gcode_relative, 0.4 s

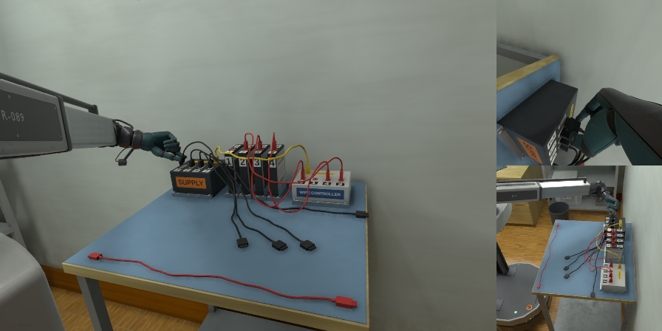R 821 238 118, -5 -88 -47, 100 -4 -2, 2, tips 13 32 122, 15 66 123, 7 33 70, -8 29 64, -17 31 57. Base. Camera 2 -329 386, 88 35 -31, 34 -94 -9

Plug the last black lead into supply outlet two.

G91 G1 X1.7 Y-8.0 Z-6.0 A0.0 B0.0 C0.0 S0.0
